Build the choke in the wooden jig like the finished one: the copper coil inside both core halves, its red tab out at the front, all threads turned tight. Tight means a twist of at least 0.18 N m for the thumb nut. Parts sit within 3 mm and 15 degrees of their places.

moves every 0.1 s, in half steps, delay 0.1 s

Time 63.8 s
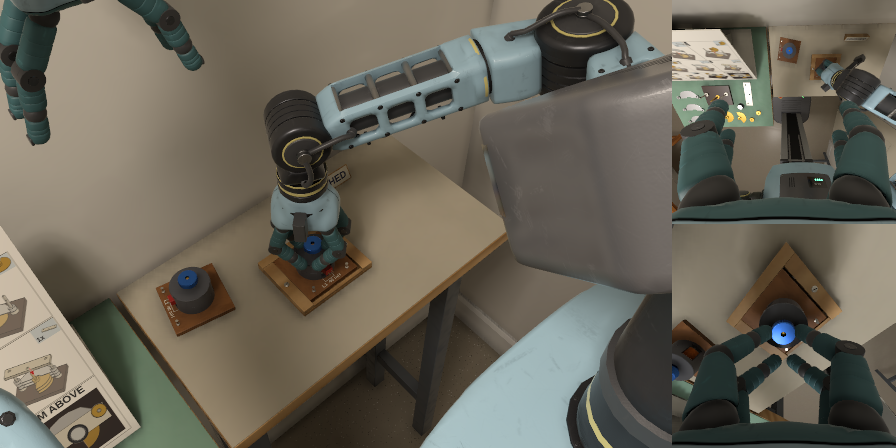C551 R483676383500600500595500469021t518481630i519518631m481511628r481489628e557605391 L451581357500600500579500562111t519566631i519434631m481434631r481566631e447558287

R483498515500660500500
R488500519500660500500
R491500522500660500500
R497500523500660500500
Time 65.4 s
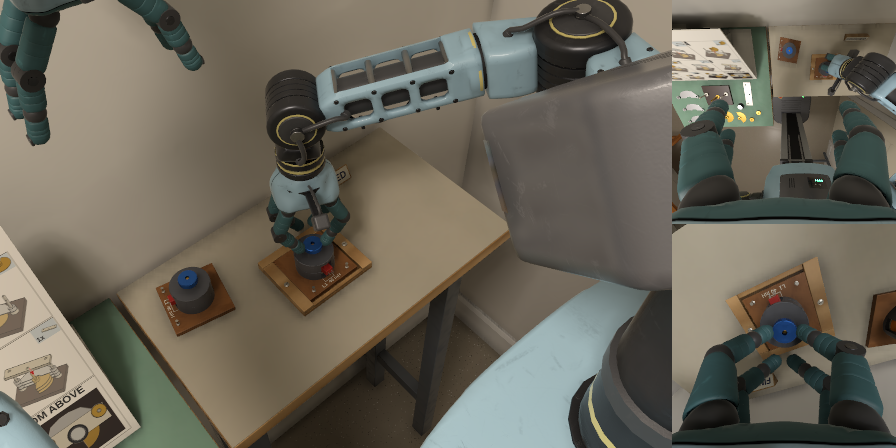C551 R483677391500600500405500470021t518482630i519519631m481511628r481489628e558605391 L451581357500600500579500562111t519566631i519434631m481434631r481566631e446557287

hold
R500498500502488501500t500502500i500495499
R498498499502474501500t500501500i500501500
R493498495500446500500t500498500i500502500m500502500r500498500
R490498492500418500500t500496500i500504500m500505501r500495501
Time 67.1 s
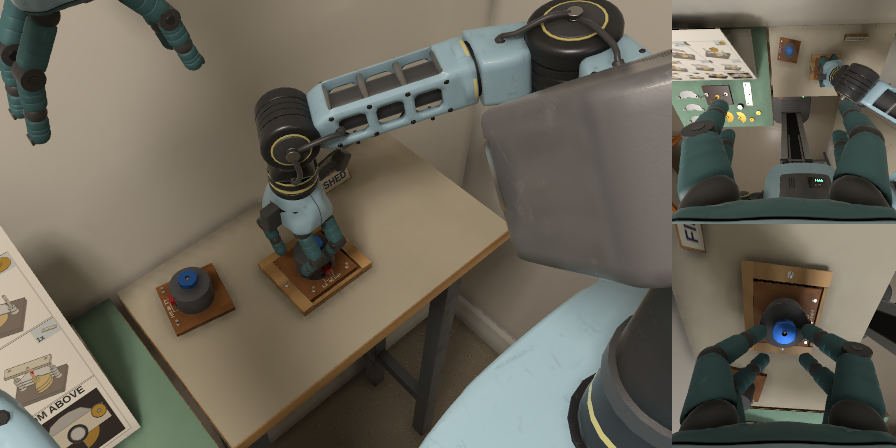C551 R482676383500600500585500448035t518475631i519526631m481525631r481475631e557605390 L451581357500600500579500562111t519566631i519434631m481434631r481566631e446557287

R526498495500346500500
R526498500500346500500
R526498504500346500500
R522500509500346500500
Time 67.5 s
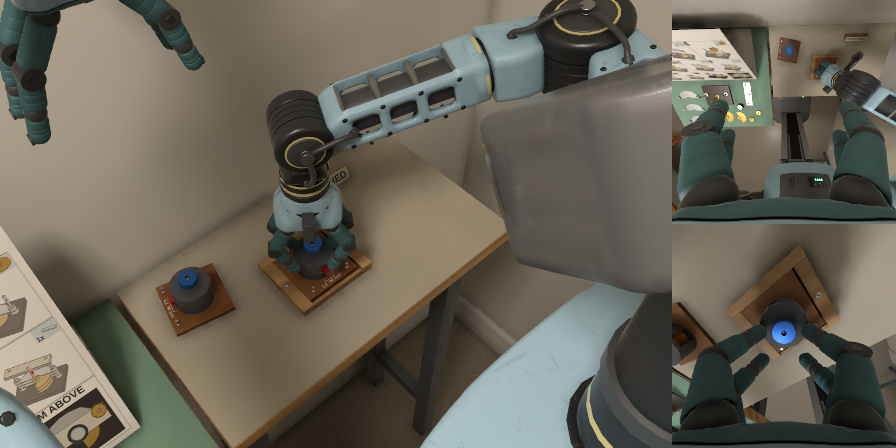C551 R486676383500600500596500527035t518475631i519526631m481525631r481475631e561604391 L451581357500600500579500562111t519566631i519434631m481434631r481566631e447558287

R519500512500346500500
R517500518500346500500
R511498520500344500500
R508498523500346500500e502496501
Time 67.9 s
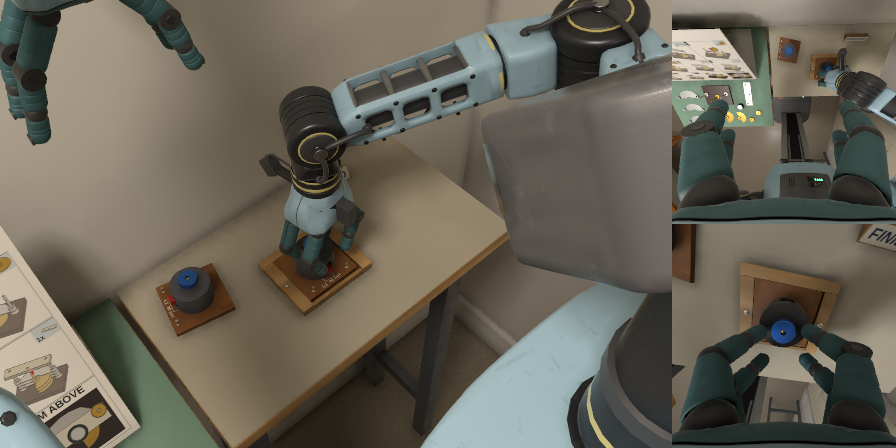C551 R489676385500600500545500589035t518475631i519526631m481525631r481475631e564604392 L451581357500600500579500562111t519566631i519434631m481434631r481566631e447558287

R502498522500346500500e500492500
R498498521500346500500
R492500520500344500500
R488500519502348501500
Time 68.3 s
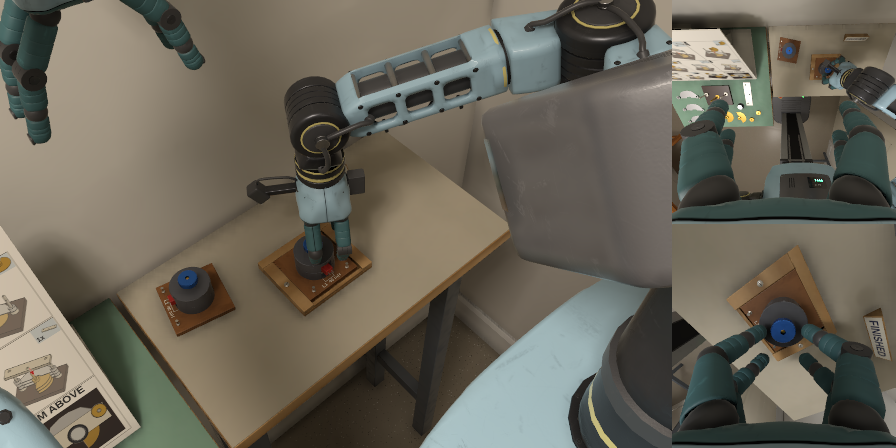C551 R489676388500600500465500594035t518475631i519526631m481525631r481475631e563604392 L451581357500600500579500562111t519566631i519434631m481434631r481566631e446557287

R486500514502358501500
R485498509502376501500
R488498504500402500500
R490498503500430500500
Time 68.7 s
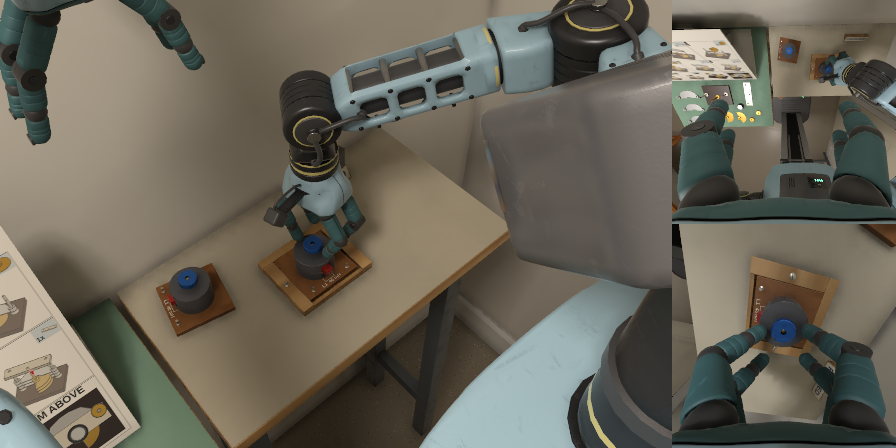C551 R487676391500600500411500546035t518475631i519526631m481525631r481475631e561604392 L451581357500600500579500562111t519566631i519434631m481434631r481566631e446557287

R496498500500458500500
hold
hold
hold
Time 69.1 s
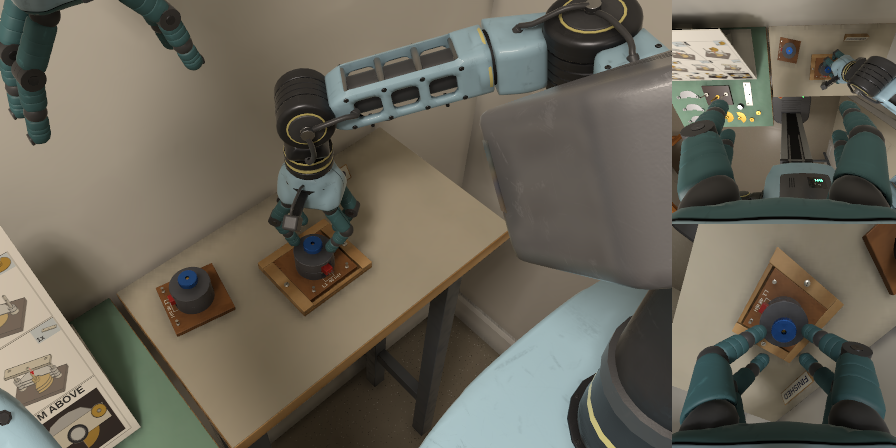C551 R486676391500600500403500523035t518475631i519526631m481525631r481475631e561604391 L451581357500600500579500562111t519566631i519434631m481434631r481566631e446557287

hold
hold
Rt500511500i500487500m500488500r500512500
R501500498500502500500
R503500497500510500500t500508500i500491499m500492500r500508500
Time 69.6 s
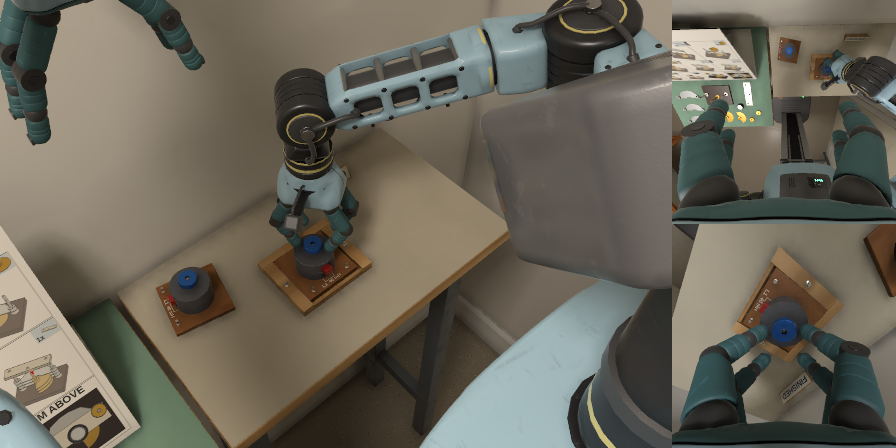C551 R486676391500600500403500523022t518481631i519519632m481518631r481482631e561604391 L451581357500600500579500562111t519566631i519434631m481434631r481566631e446557287

R504500495500522500500t500508497i500485494m500487495r500513495
R509500495500546500500t500520490i500468482m500472484r500528484
R512500492500574500500t500530482i500456467m500461470r500539470
R515498489500606500500i500456468m500470476r500530476
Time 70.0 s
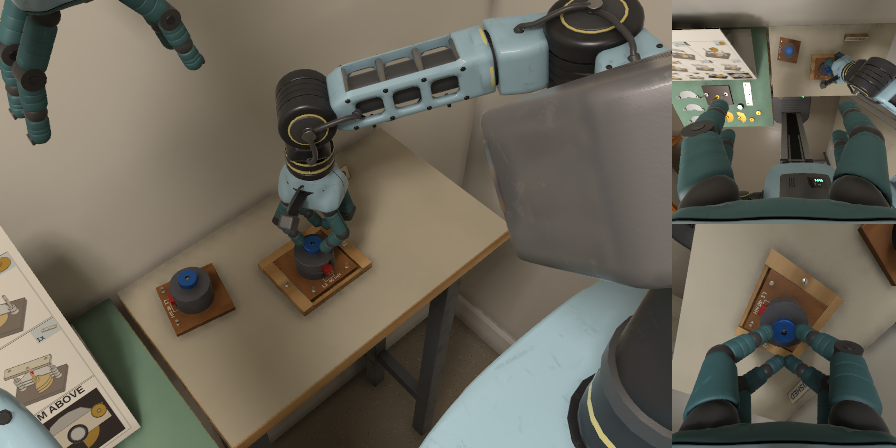C551 R487677391500600500409500542018t518483630i519517631m481505626r481495626e562604392 L451581357500600500579500562111t519566631i519434631m481434631r481566631e446557287

R517498485500628500500t501532481i500454465m500469475r500531475e507494503
R516498481500644500500r500531475
R513496477500650500500m500469475
R508498475500654500500
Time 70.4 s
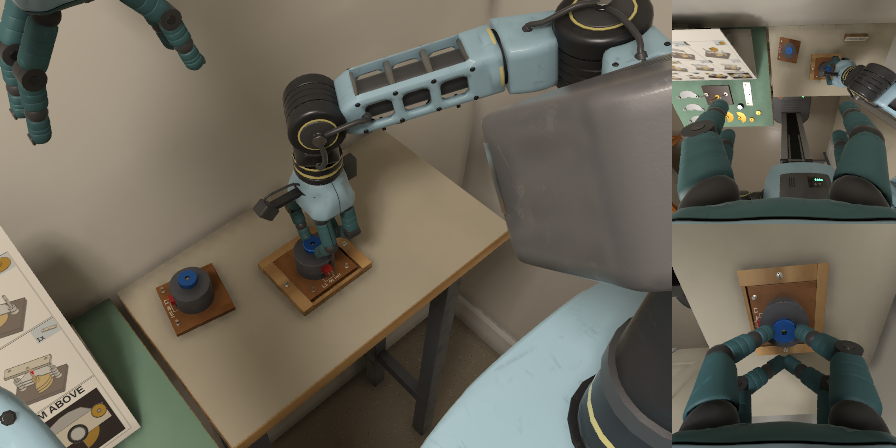C551 R489677389500600500459500591018t519483630i519517631m481505626r481495626e564604392 L451581357500600500579500562111t519566631i519434631m481434631r481566631e447558287

R502498475500656500500
R497498475500656500500
R493498475500656500500
R489498478500656500500
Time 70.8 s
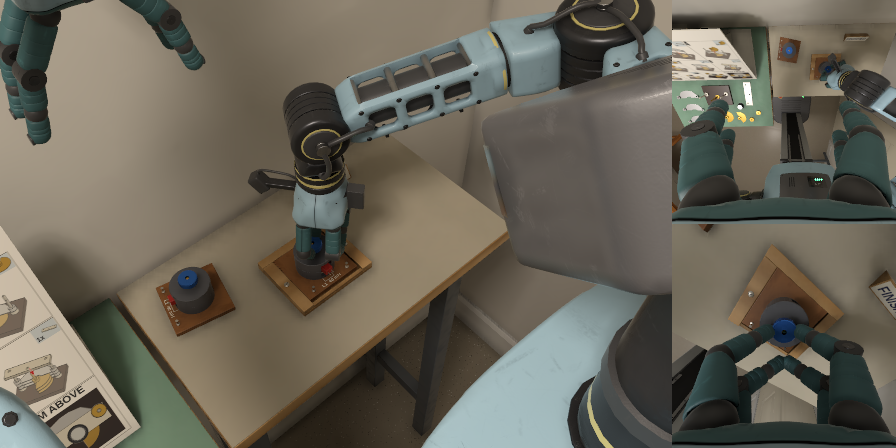C551 R489677385500600501539499592018t519483630i519517631m481505626r481495626e563604392 L451581357500600500579500562111t519566631i519434631m481434631r481566631e447558287

R484498481499656502500
R483498484499656502500e481500494
R478498489499656502500e479502494
R476498495499656502500e477502493
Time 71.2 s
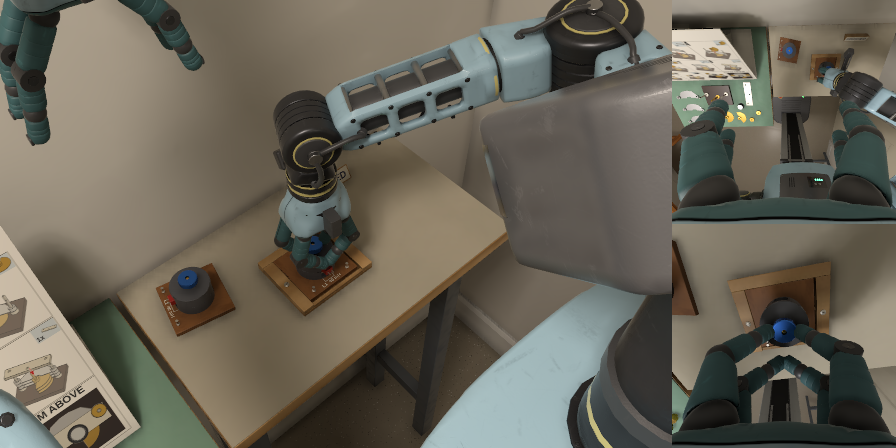C551 R486676382500600500594500533018t519483630i519517631m481505626r481495626e560604391 L451581357500600500579500562111t519566631i519434631m481434631r481566631e446557287

R477498499500656500500e477500493
R477498504500654500500
R479498509500654500500
R482498512502654501500
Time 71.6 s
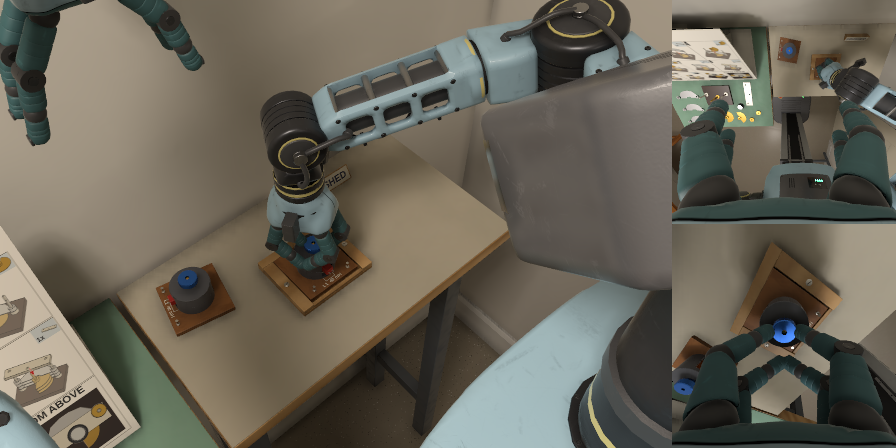C551 R482677383500600500588499453018t519484630i519517631m481505626r481495626e557605390 L451581357500600500579500562111t519566631i519434631m481434631r481566631e446557287

R485498516502656501500
R489498517502656501500
R494498521502656501500
R498498521500654500500
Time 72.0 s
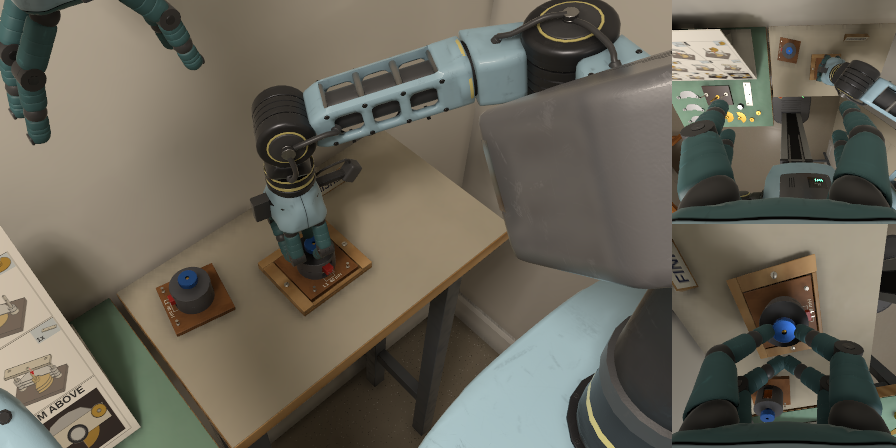C551 R480677386500600500525500403018t519483630i519517631m481505626r481495626e555606390 L451581357500600500579500562111t519566631i519434631m481434631r481566631e446557287

R504498521500654500500
R509498521500654500500
R511498520502654501500
R515498517502642501500t499531482i501454465e509496504
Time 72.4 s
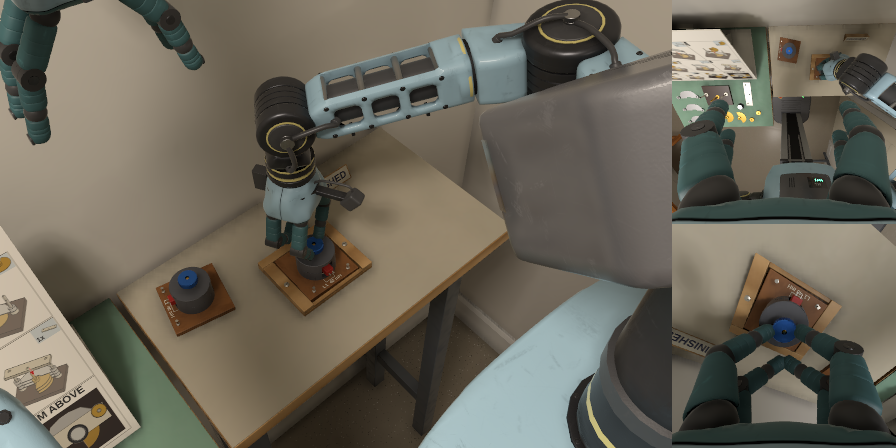C551 R481677389500600500446500416018t519483630i519517631m481505626r481495626e556606390 L451581357500600500579500562111t519566631i519434631m481434631r481566631e446557287

R515498510502626501500i501454465e509494504
R512498507500598500500i501454465
R509498504500572500500i501454465
R506498500500542500500i501454465
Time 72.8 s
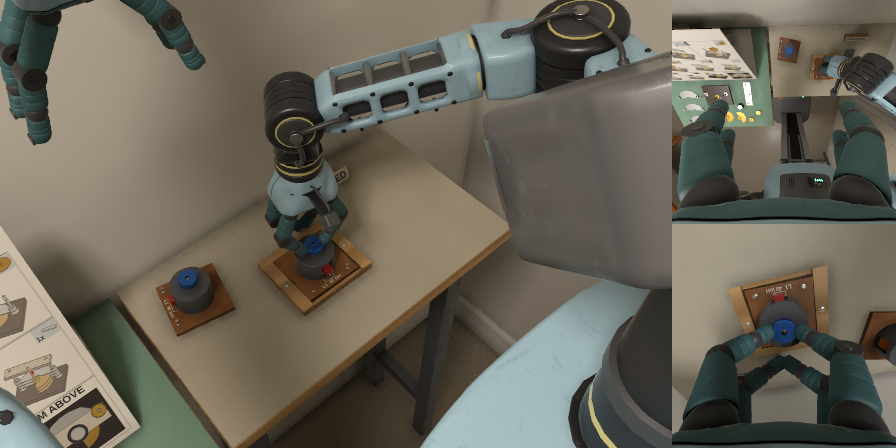C551 R483677391500600500408500461018t518483630i519517631m481505626r481495626e558605391 L451581357500600500579500562111t519566631i519434631m481434631r481566631e446557287

Ri501454464
Ri501454464
Ri501454464
Ri501454464
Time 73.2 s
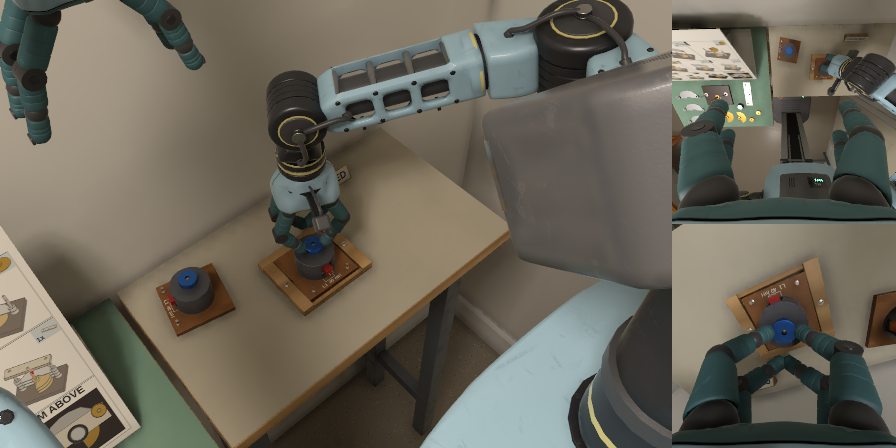C551 R483677391500600500405500469018t518483630i519518631m481505626r481495626e559605391 L451581357500600500579500562111t519566631i519434631m481434631r481566631e446557287

Ri501454464
Rt500525488i501462477m500475483r500525483
Rt500509497i501485495m500491495r500509495
R499498497500496500500t500499500i500501500m500501500r500499500
R497498497500486500500t500497500i500503500m500503500r500497500
R495498496500470500500t500496500i500505500m500504500r500496500
R491498494501442498500t500492500i500507499m500513502r500487502
R490498492501416498500t500492500m500514503r500485503
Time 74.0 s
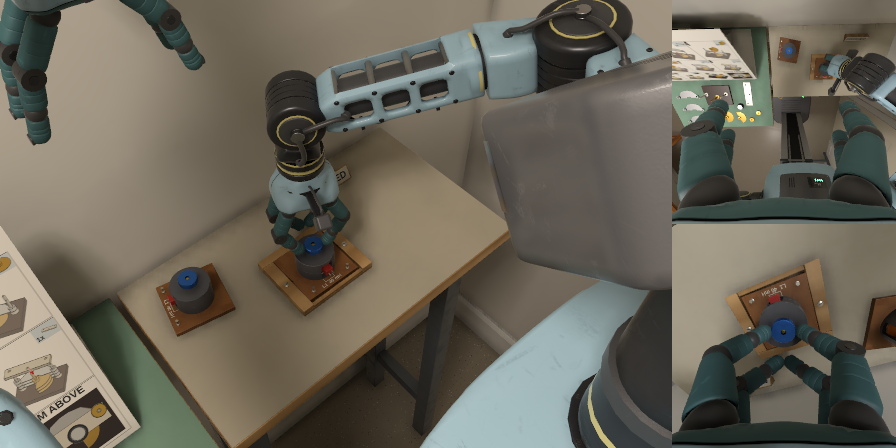C551 R483677391500600500408500460026t518479630i519521631m481509627r481491627e558605391 L451581357500600500579500562111t519566631i519434631m481434631r481566631e446557287

R488498487500386500500t500497501i500503500m500513504r500487504
R488498482500368500500m500509502r500491502
R490498477500354500500m500506502r500495502
R493498475500348500500r500497501
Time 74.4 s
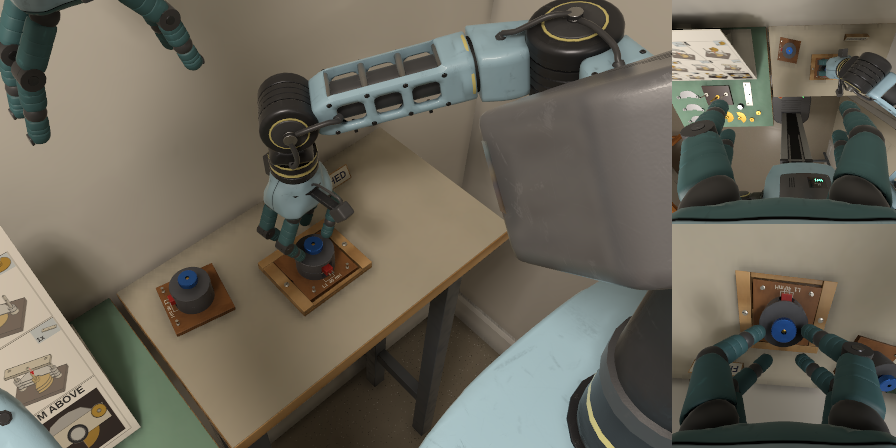C551 R481676389500600500446500416035t518474631i519526631m481523630r481477630e556606390 L451581357500600500579500562111t519566631i519434631m481434631r481566631e446557287

R498498473500346500500
R503498475500346500500
R508500475500346500500e502494501
R513500477500346500500
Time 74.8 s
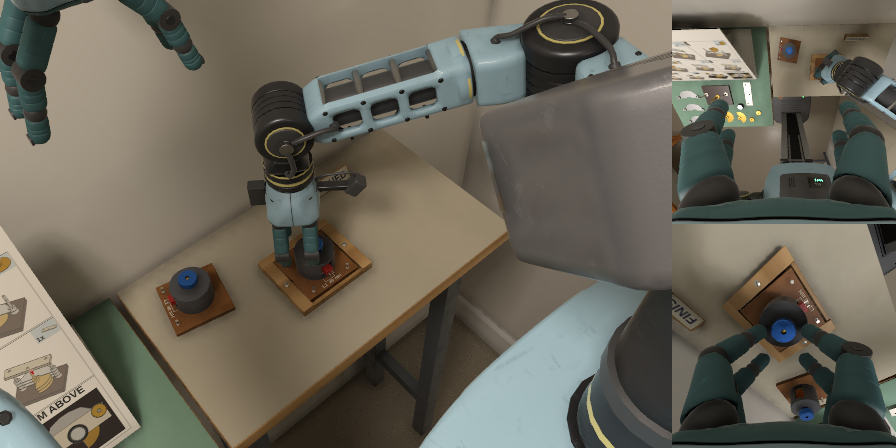C551 R480676386500600500525500403035t518474631i519526631m481525631r481475631e555606390 L451581357500600500579500562111t519566631i519434631m481434631r481566631e446557287

R517498479500344500500
R520498482500344500500
R522498487500344500500
R525500493500346500500
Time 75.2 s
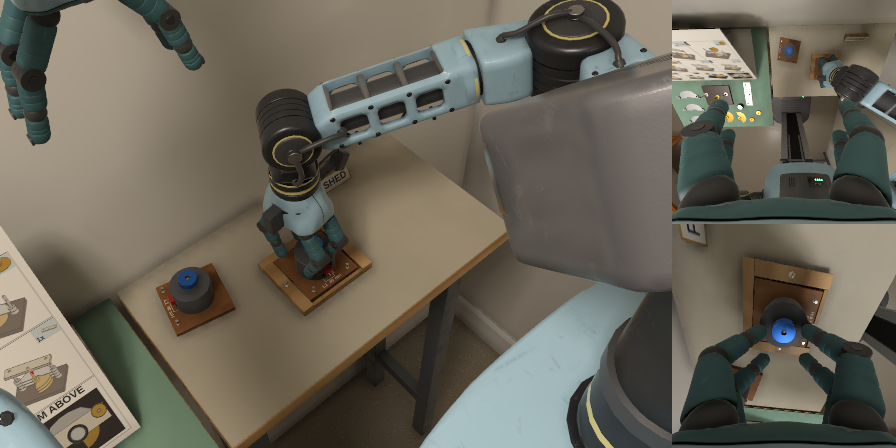C551 R483676383500600500588500453035t518474631i519526631m481525631r481475631e558605390 L451581357500600500579500562111t519566631i519434631m481434631r481566631e446558287

R525500497500346500500
R525500502500346500500
R526498506500346500500e519492506
R522498511500344500500
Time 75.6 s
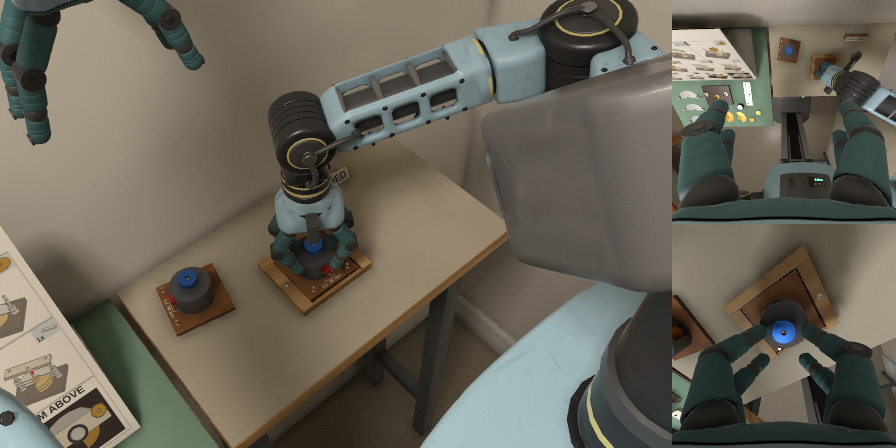C551 R486677383500600500594500533035t518474631i519526631m481525631r481475631e561605392 L451581357500600500579500562111t519566631i519434631m481434631r481566631e446557287

R520498515500344500500
R514498519500344500500
R511500520500346500500
R506500522500346500500
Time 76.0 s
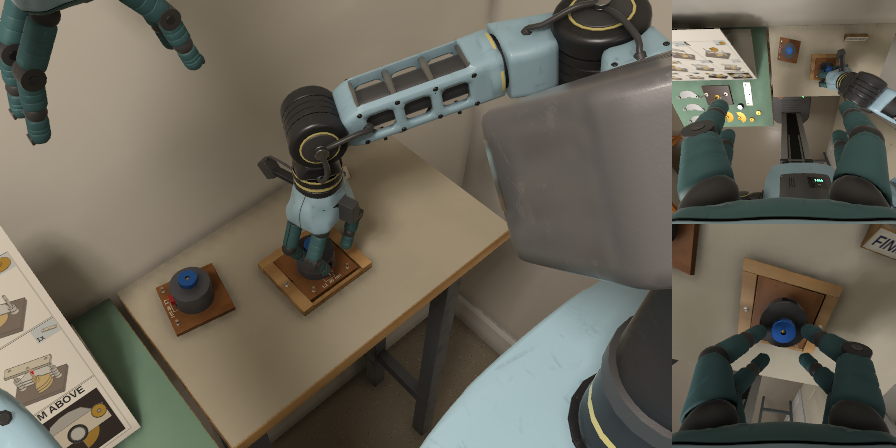C551 R489676385500600500539500592035t518474631i519526631m481525631r481475631e564604392 L451581357500600500579500562111t519566631i519434631m481434631r481566631e446557287

R502500522500346500500
R495498522500346500500
R493498519502358501500
R490498515502376501500
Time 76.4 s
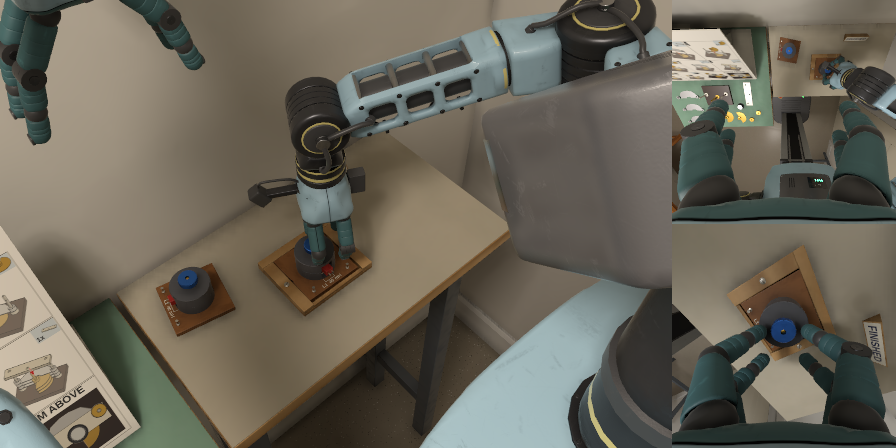C551 R489677389500600500459500591035t518474631i519526631m481525631r481475631e564604392 L451581357500600500579500562111t519566631i519434631m481434631r481566631e446557287

R492498510502406501500
R493498506500434500500e488492497
R497498501500460500500e490494498
R498498499
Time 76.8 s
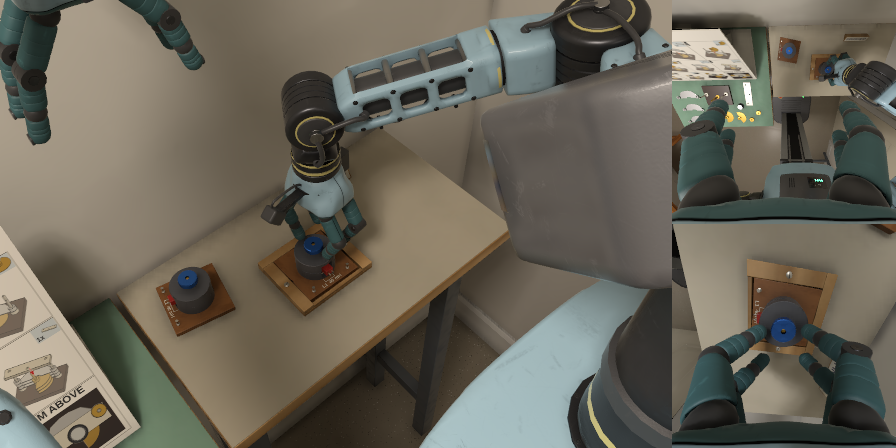C551 R488676391500600500420500560035t518474631i519526631m481525631r481475631e563604392 L451581357500600500579500562111t519566631i519434631m481434631r481566631e446557287

hold
hold
R501500498
hold
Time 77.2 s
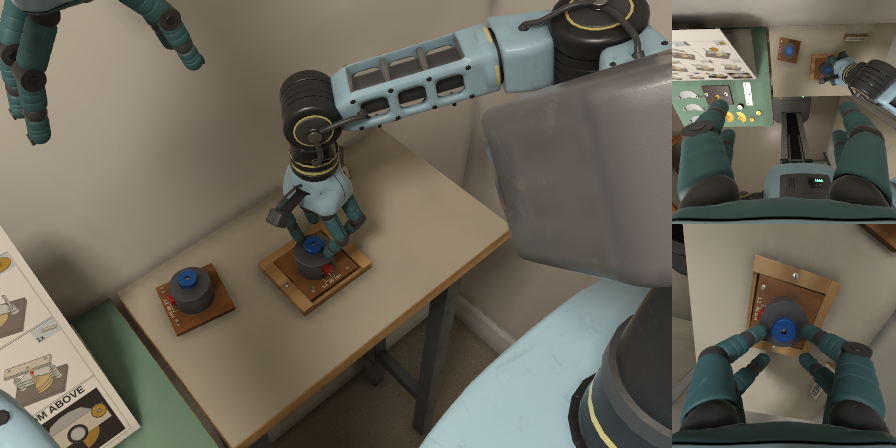C551 R487676391500600500417500555035t518474631i519526631m481525631r481475631e562604392 L451581357500600500579500562111t519566631i519434631m481434631r481566631e446557287

hold
Rt500512500i500488500m500488500r500512500
R501498496500502500500t500509498i500487497m500487497r500512497
R501498496500510500500t500504500i500496500m500496500r500504500
R504498495500522500500t500501500i500499500m500495500r500505500
R507498492500546500500t500512496i500484494m500487495r500513495
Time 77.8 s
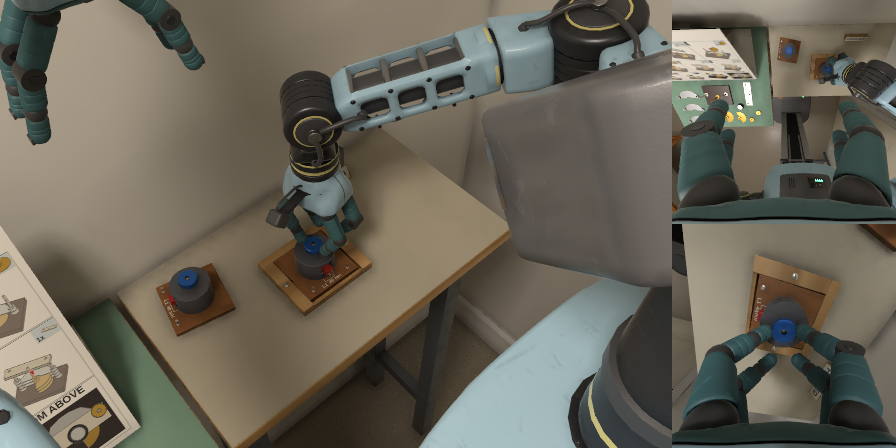C551 R487677391500600500418500558023t518480631i519520631m481516630r481484630e562604392 L451581357500600500579500562111t519566631i519434631m481434631r481566631e446557287

R511498489500574500500t500524489i500466482m500469483r500531483
R510500485500604500500t500533480i500454466m500460468r500540468
R510500480500628500500m500468474r500532474
R509498478500644500500i500454466
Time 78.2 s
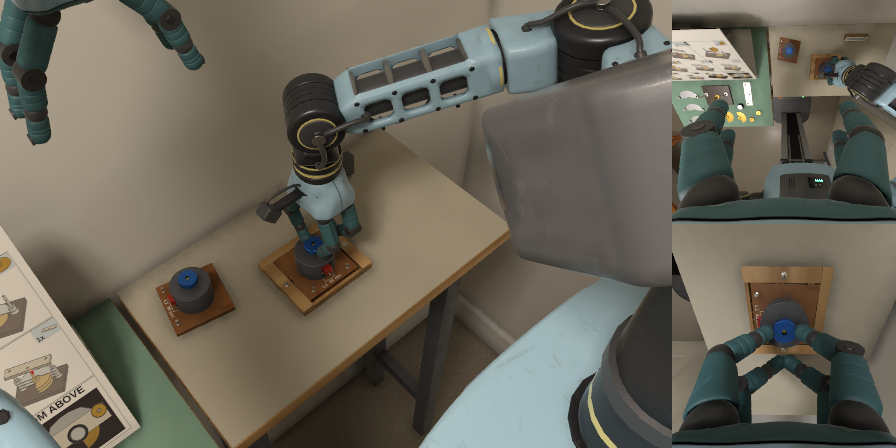C551 R489677389500600500447500585018t518484630i519518631m481505626r481495626e564604392 L451581357500600500579500562111t519566631i519434631m481434631r481566631e446557287

R505498476500650500500t501531482
R499498476500654500500i500454465e490500498
R495498474500654500500e488500497
R490498477500654500500e486500497
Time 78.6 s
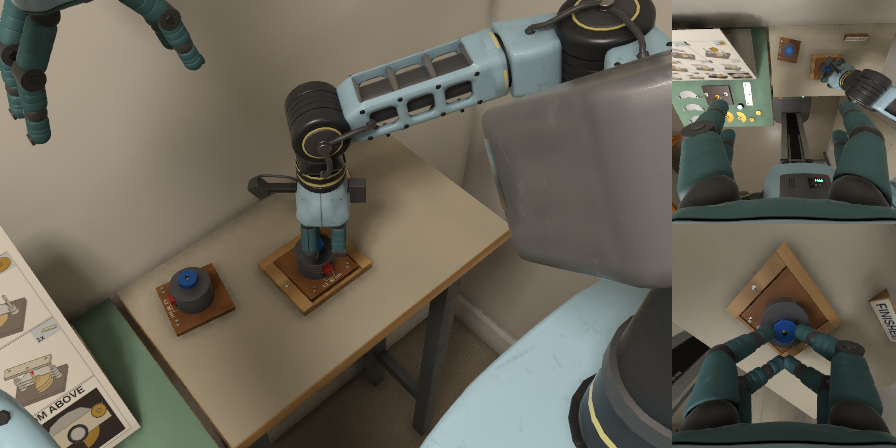C551 R489677386500600500523500597018t518484630i519518631m481505626r481495626e563604392 L451581357500600500579500562111t519566631i519434631m481434631r481566631e446557287

R487498480500654500500e484502496
R483498482499654502500e476502495
R479498487499656502500
R478498491499656502500
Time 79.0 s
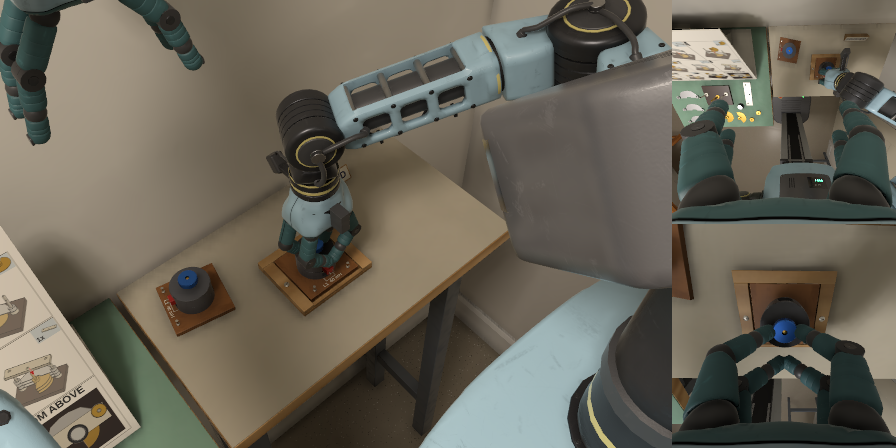C551 R487677383500600500587500549018t519484630i519518631m481505626r481495626e561604391 L451581357500600500579500562111t519566631i519434631m481434631r481566631e446557287

R478498495500654500500
R478498500500654500500
R479498504500654500500
R481500510502654501500
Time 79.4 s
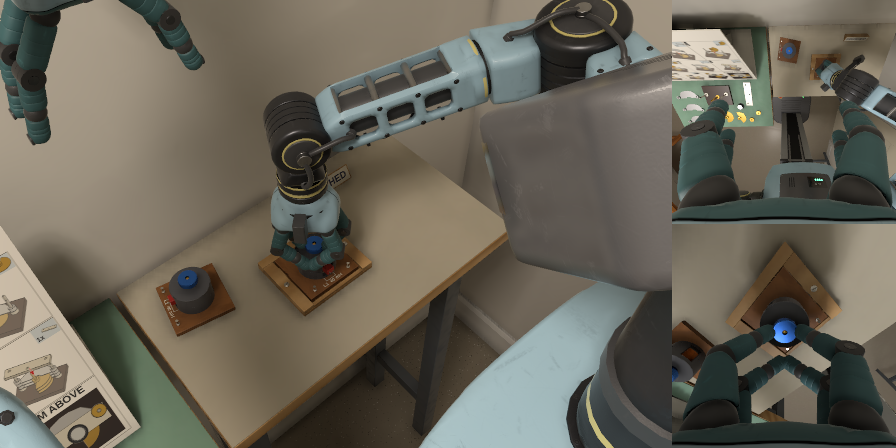C551 R483677383501600500595499469018t519484630i519518631m481505626r481495626e557605390 L451581357500600500579500562111t519566631i519434631m481434631r481566631e446557287

R484500513502654501500
R487500516502654501500
R491498518501650503500e493502497
R495498517501630503500e496498499
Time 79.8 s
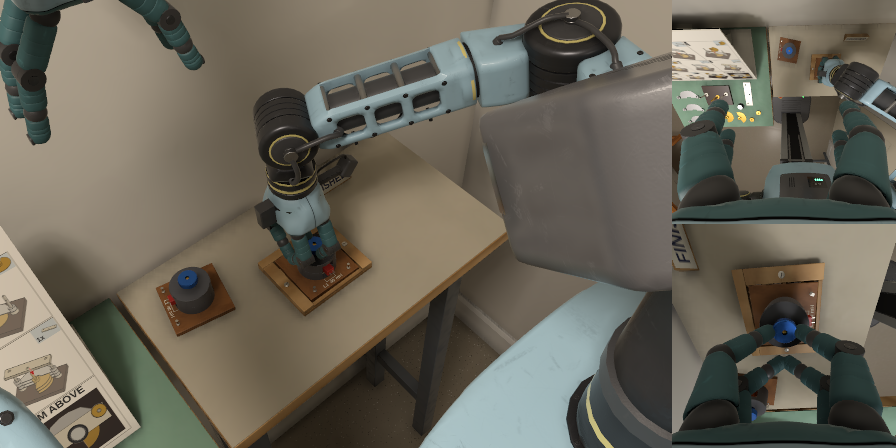C551 R481677385501600500542500409018t519484630i519518631m481505626r481495626e555606390 L451581357500600500579500562111t519566631i519434631m481434631r481566631e446557287

R498498514500606500500e494496498
R502498512500586500500
R503498510500572500500
R502498505502550501500
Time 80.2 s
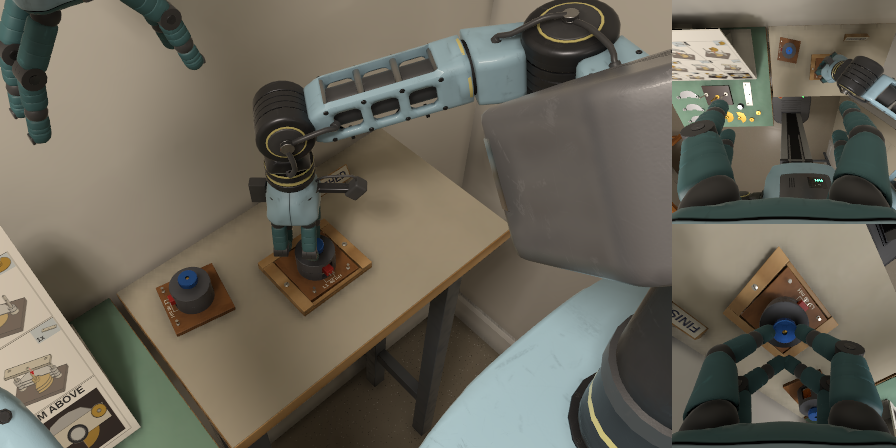C551 R480677387500600500485500401018t519484630i519518631m481505626r481495626e555605390 L451581357500600500579500562111t519566631i519434631m481434631r481566631e446557287

R501498503502530501500
hold
hold
hold
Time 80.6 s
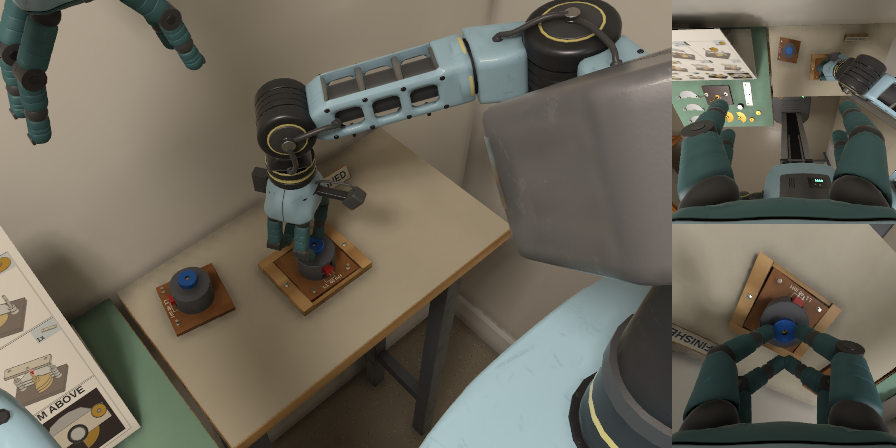C551 R481677388500600500468500405018t519484630i519518631m481505626r481495626e556605390 L451581357500600500579500562111t519566631i519434631m481434631r481566631e446557287

hold
R502498501500516500500
R503498503500534500500
R505498504500548500500
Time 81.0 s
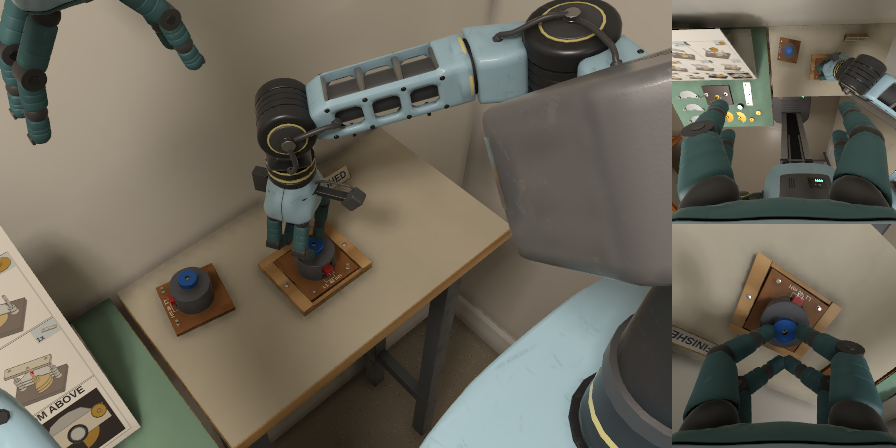C551 R481677389500600500462500407018t519484630i519518631m481505626r481495626e556606390 L451581357500600500579500562111t519566631i519434631m481434631r481566631e446557287

R505498504500556500500
R507498505500558500500
R507498505500558500500
R507498505500558500500
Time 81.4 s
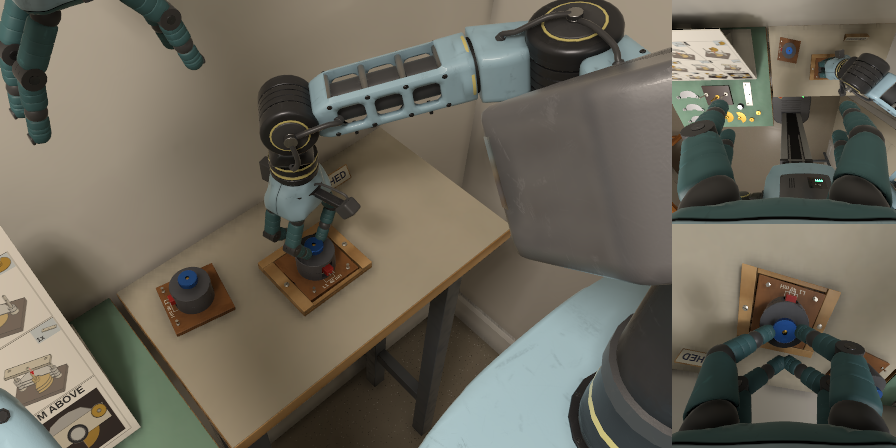C551 R481677390500600500436500423018t519484630i519518631m481505626r481495626e557606390 L451581357500600500579500562111t519566631i519434631m481434631r481566631e446557287

R507498503500558500500t500530483i501453464
R507498503501558498500
R507498503501556498500
R506498500500542500500
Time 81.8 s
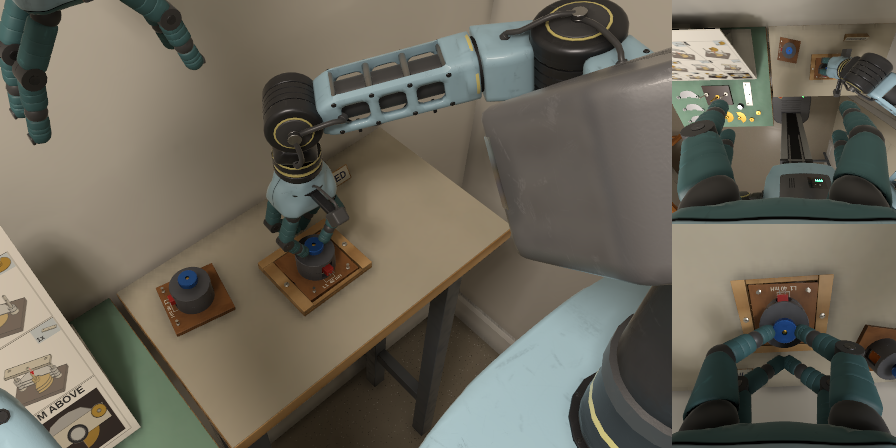C551 R483677391500600500416500446018t519484630i519518631m481505626r481495626e558606390 L451581357500600500579500562111t519566631i519434631m481434631r481566631e446557287

hold
hold
R501498498
hold
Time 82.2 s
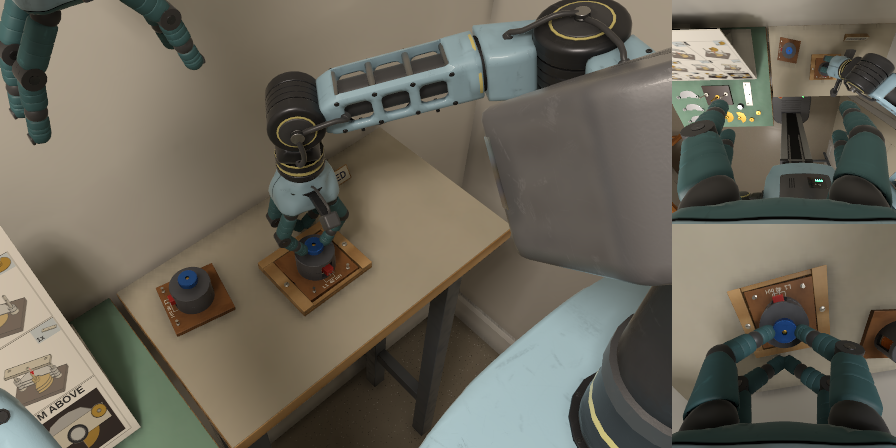C551 R483677391500600500411499455018t518484630i519518631m481505626r481495626e558606391 L451581357500600500579500562111t519566631i519434631m481434631r481566631e446557287

hold
R499498497501498498500t500517493i501472486m500482489r500517489
R499498497501496498500t500499500i500499500m500499500r500499500
R497498497501486498500t500498500i500502500m500502500r500498500
R497498497500474500500t500497500i500504500m500504500r500496500
R494498493502450501500t500493500i500508500m500512502r500489502
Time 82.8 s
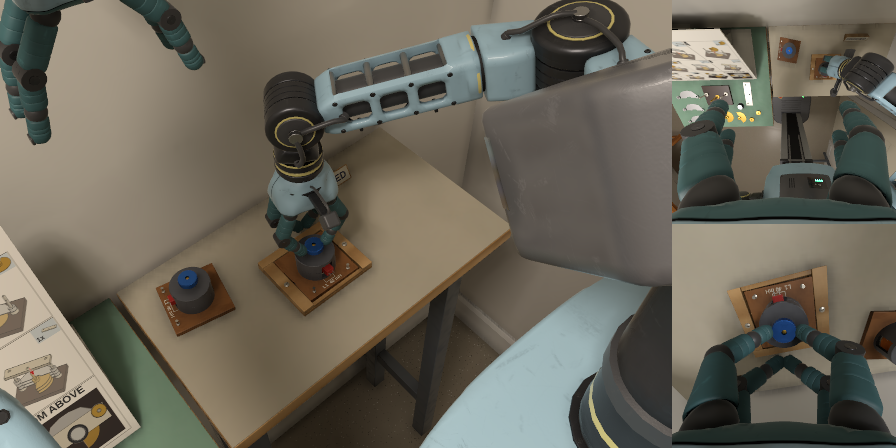C551 R483677391500600500413500451023t518481631i519520631m481507627r481493627e558606390 L451581357500600500579500562111t519566631i519434631m481434631r481566631e446557287

R493498491502426501500t500492500m500514503r500486503
R491498485500400500500t500495501i500504500m500514504r500487504
R490498481500382500500m500510503r500490503
R493498480500370500500
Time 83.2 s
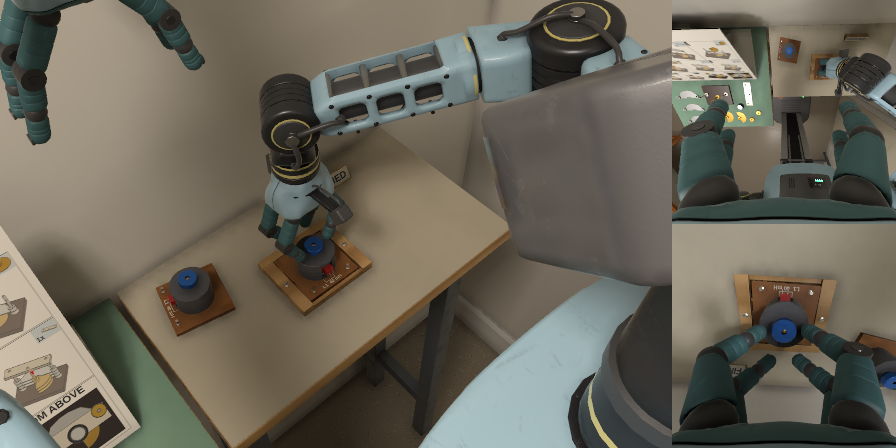C551 R481677390500600500439500421036t518474631i519526631m481520630r481480630e556606390 L451581357500600500579500562111t519566631i519434631m481434631r481566631e446557287

R496498477500366500500t500501500m500504501r500496501
R500498478500374500500m500502500
R501500481500390500500
R502500484500414500500e498494499
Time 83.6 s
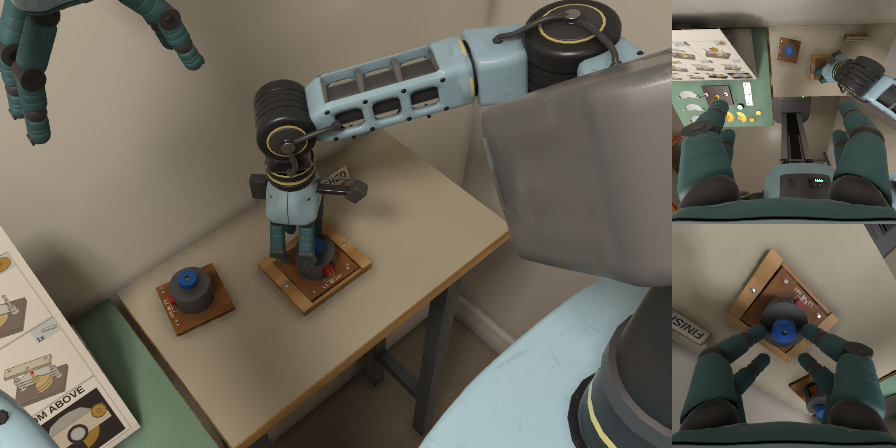C551 R480677386500600500503500400035t518474631i519526631m481525631r481475631e556606390 L451581357500600500579500562111t519566631i519434631m481434631r481566631e446557287

R503500488500438500500
R503498493500462500500
hold
hold
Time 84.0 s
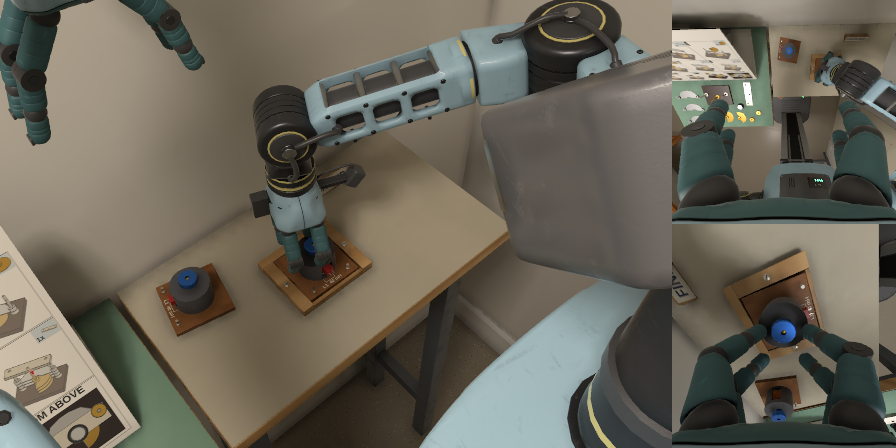C551 R481677385500600500536500407035t518474631i519526631m481525631r481475631e556605390 L451581357500600500579500562111t519566631i519434631m481434631r481566631e446557287

hold
hold
hold
Rt500512500i500488500m500488500r500512500
hold
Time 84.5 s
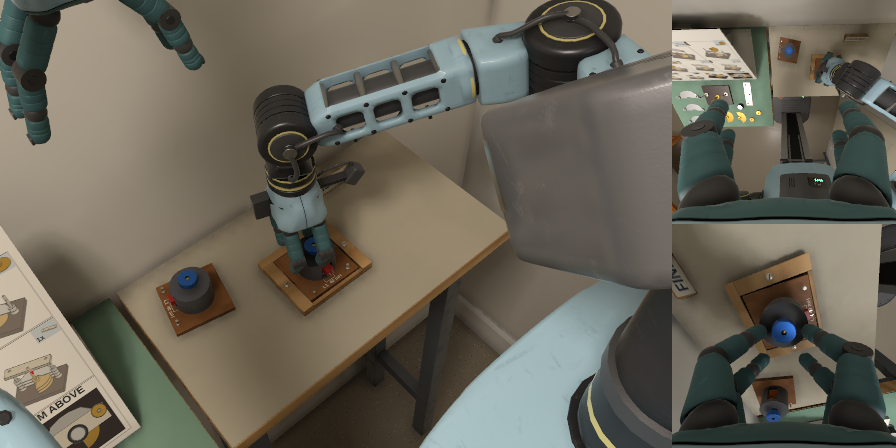C551 R481677385500600500538500407035t518475631i519526631m481525631r481475631e556605390 L451581357500600500579500562111t519566631i519434631m481434631r481566631e446557287

Rt500508500i500491500m500492500r500508500
Rt500509496i500487495m500488495r500513495
Rt500520489i500469483m500473484r500527484
Rt500528483i500459472m500464474r500536474
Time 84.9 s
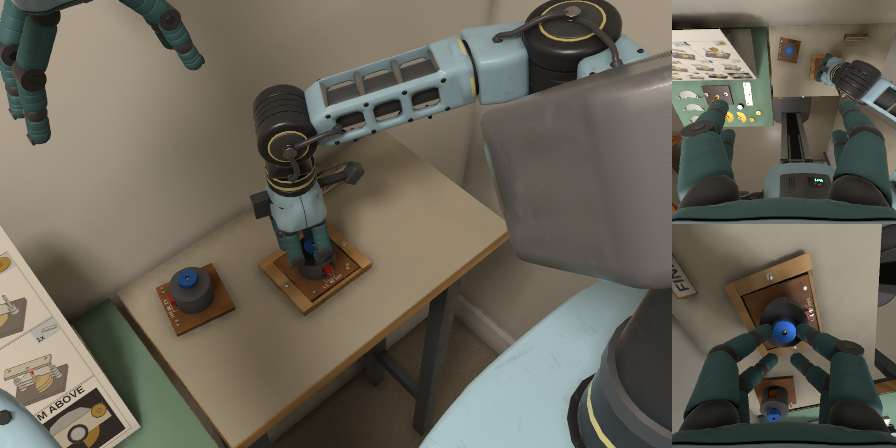C551 R481677385500600500538500407020t518482631i519519631m481511629r481489629e556605390 L451581357500600500579500562111t519566631i519434631m481434631r481566631e446557287

Rt500528484i500459472m500472479r500528479
Rt500529483i500458469m500472478r500528478
Ri500457468m500471477r500529477
Rt501529483
hold
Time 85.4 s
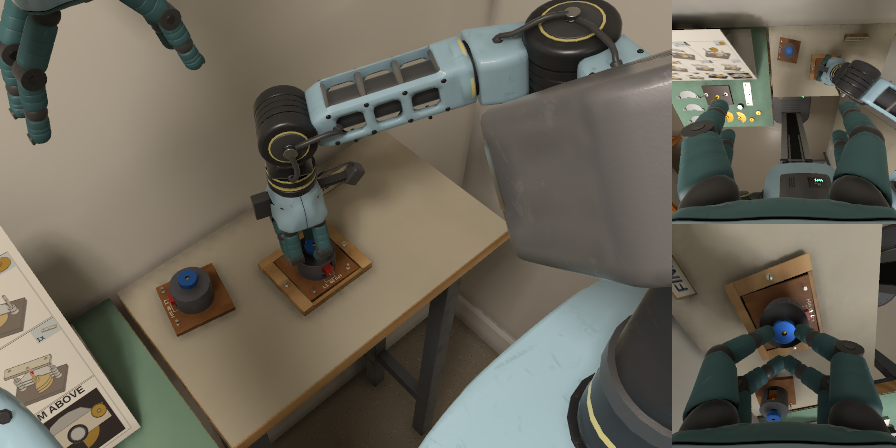C551 R481677385500600500538500407018t518483630i519518631m481505626r481495626e556605390 L451581357500600500579500562111t519566631i519434631m481434631r481566631e446557287

hold
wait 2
R501496498
hold
hold
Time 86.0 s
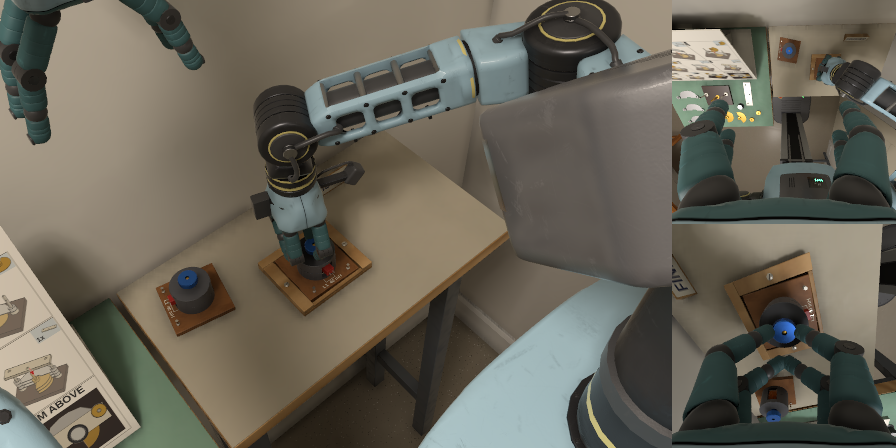C551 R481677385500600500538500407018t519483630i519518631m481505626r481495626e556605390 L451581357500600500579500562111t519566631i519434631m481434631r481566631e446557287

R501496496502488501500t500516493i500475487m500484490r500516490
R502494494502476501500t499500500i500499500m500501500r500501500
R503494493502466501500t500498500i500502500m500502500r500498500
R504496491500464500500t500496500i500504500m500504500r500496500
R503498493501474498500t500493500i500506500m500510502r500488502
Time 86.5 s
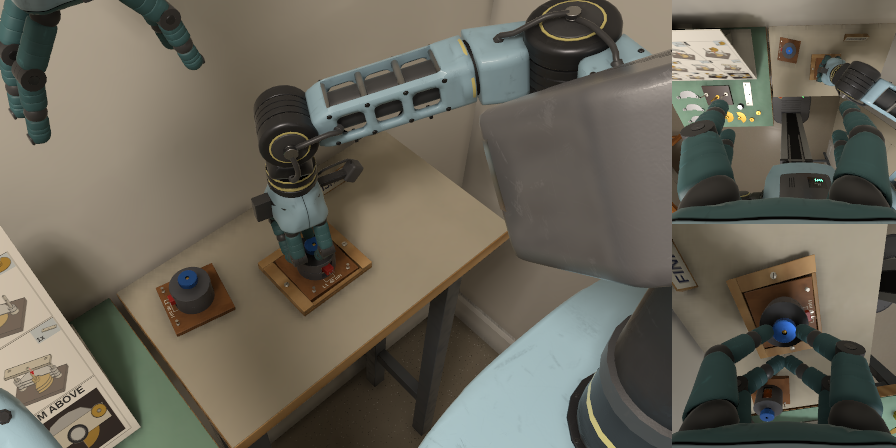C551 R481676385500600500549500413023t519481630i519520631m481508626r481493627e556605390 L451581357500600500579500562111t519566631i519434631m481434631r481566631e446557287

R504500495501484498500t500492500i500506499m500513503r500486503
Rt500496501i500504500m500513504r500486504
Rm500510503r500490503
hold
